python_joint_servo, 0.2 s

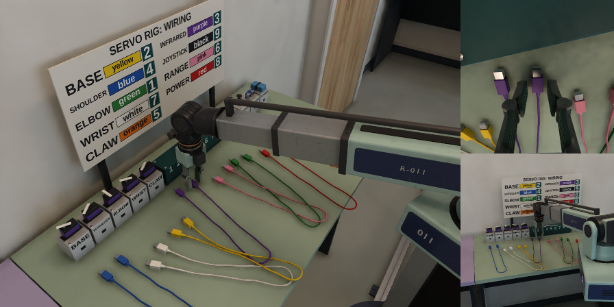R joints 62 81 132 130 0 -82 20, 383 -630 826, 0 0 -100, -99 -14 0, 28. Torso joints 672. Base. Camera 752 72 1608, -44 -62 -65, -82 58 1
arm.servo_j([1.085, 1.421, 0.132, 0.130, 0.002, -1.424, 0.346])
arm.gripper.move(0.028)
torso.move(0.672)
base.move(0.000, 0.000, 0.000)

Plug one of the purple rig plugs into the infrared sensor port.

arm.servo_j([1.085, 1.409, 0.132, 0.131, 0.002, -1.412, 0.345])
